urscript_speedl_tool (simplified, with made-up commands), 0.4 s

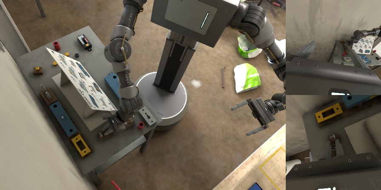R -86 1171 351, -54 79 -29, -47 0 88, 15. L 507 880 326, -90 18 -40, -42 -5 91, 110. Base. Camera 1231, 8 90 44, 100 -9 0

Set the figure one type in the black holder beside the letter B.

right: speedl(in_tool([0.077, -0.003, -0.138, 0.20, -0.01, -0.28]), a=5)
right: rq_move(255)
left: speedl(in_tool([0.000, 0.000, 0.000, 0.00, 0.00, 0.00]), a=5)
left: rq_move(0)
set_base([0.000, 0.000, 0.000])
